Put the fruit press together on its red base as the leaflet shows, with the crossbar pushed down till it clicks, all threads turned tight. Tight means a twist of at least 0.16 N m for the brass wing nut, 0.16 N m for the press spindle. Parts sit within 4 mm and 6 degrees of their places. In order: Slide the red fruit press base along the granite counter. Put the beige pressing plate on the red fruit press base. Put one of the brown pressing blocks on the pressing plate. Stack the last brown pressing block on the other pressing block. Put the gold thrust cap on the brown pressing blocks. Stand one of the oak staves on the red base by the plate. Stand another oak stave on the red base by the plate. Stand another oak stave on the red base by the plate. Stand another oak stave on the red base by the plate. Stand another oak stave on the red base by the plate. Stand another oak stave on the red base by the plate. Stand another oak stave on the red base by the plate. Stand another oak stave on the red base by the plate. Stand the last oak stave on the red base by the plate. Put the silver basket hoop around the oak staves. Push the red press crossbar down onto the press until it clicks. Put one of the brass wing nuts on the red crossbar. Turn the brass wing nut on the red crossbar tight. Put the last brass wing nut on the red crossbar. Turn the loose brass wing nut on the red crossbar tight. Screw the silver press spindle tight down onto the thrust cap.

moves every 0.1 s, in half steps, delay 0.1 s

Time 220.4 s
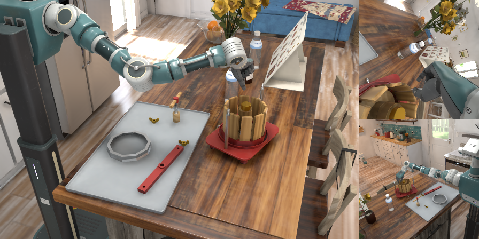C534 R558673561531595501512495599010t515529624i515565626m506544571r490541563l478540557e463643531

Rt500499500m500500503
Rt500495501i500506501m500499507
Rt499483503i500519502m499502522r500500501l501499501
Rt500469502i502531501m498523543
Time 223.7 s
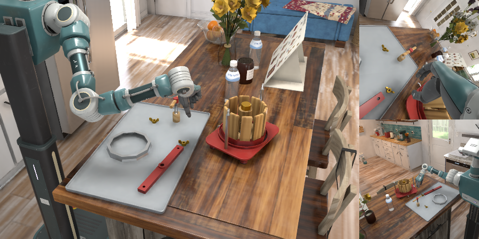C534 R499688537515599506507493600034t515523624i524571626m506572625r490540566l479539560e413662511

R395544460503496510500t501506499i500499499m500496499r500500498l500500499
R396544458502496511500t500501500i500499500m500499500r500501500l500501500
R394546457502496511500t500504499i500496499m500497499r500500499l500500499
R396548458502496511500t500498500i500499500m500500501r500500501l500500501
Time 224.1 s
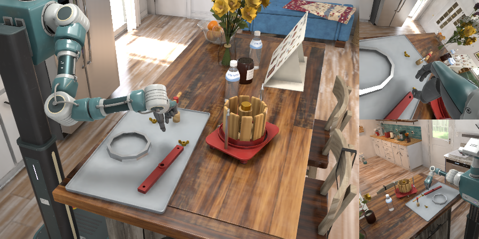C534 R476698527508599508505492600029t515526624i523570625m506569625r490540565l479539559e394664511

R397548460500496510500
R407548464501496508500
R419546468501498508500
R443538479
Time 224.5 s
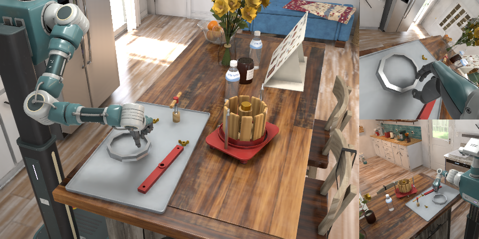C534 R454708519501600509503491600029t515525624i523569625m506569626r490540566l478539560e379663514

R466528489499498504500
R485514496
hold
hold
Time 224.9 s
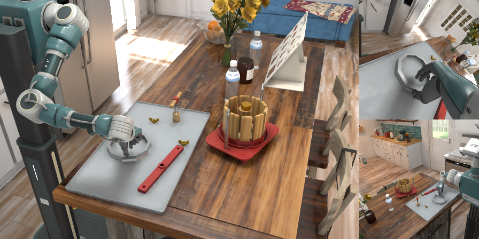C534 R448713516499600509502491600029t515524624i523569625m506569626r490540566l478539560e377663515

hold
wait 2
R501500506
hold
hold
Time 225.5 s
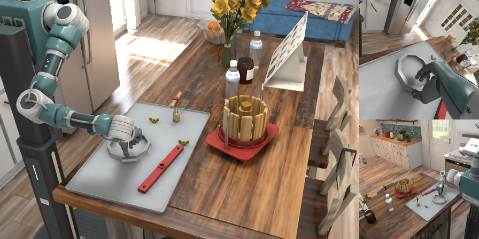C534 R448714516499600509502491600029t515524624i523569625m506569626r490540566l478539560e377663515

R499498502
hold
R499500502
R500510503
R500522503
R500526503
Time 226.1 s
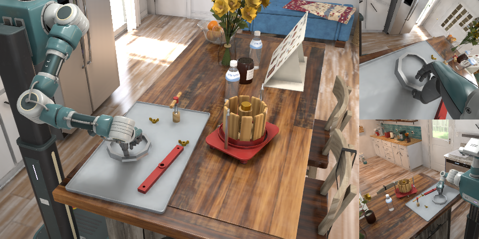C534 R448716516499600509502491600029t515524624i523569625m506569626r490540566l478539560e377664515

R499524504
R499520504498502499500
R500514503
R499506502
